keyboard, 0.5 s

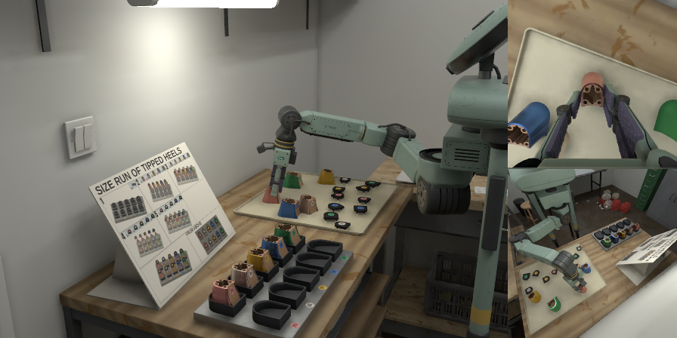R 60 552 1615, -19 98 3, 13 0 99, 37. Base. Camera 1451, -1 29 96, 100 2 0

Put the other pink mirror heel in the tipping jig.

> r49 s4 x11
